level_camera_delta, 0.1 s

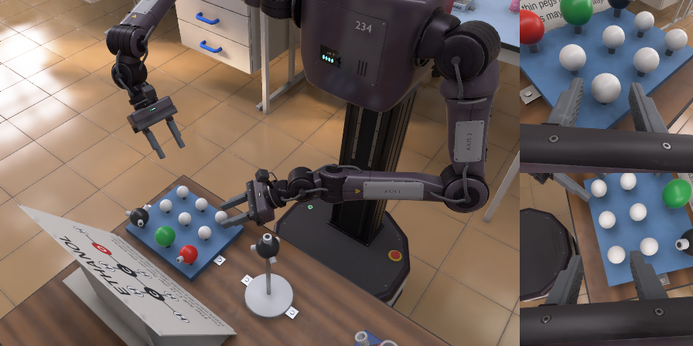R -247 767 828, 42 77 -49, -76 0 -66, 48. L -109 879 701, -90 42 -9, -10 0 99, 47. Base. Camera 1653, -2 72 69, 100 3 0

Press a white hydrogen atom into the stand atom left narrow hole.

R500500500 L485506499500500500460 B500500500
